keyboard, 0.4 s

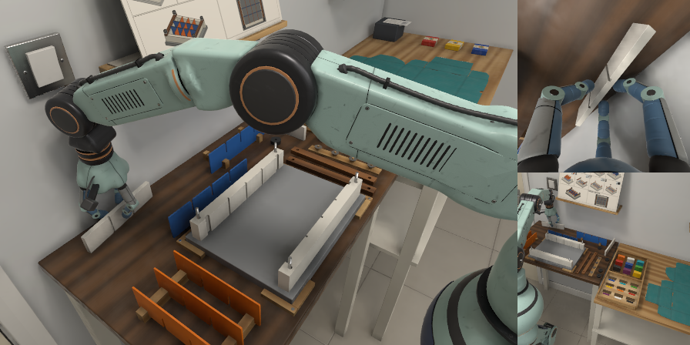R -309 512 548, -6 99 12, -90 -11 43, 33, tips 0 -24 147, 21 12 146, -21 12 147. Base. Camera 554, -1 61 79, 100 2 0

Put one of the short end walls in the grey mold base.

> f1 x9 thumb 0 5 0 index -4 -2 0 middle 5 -3 0
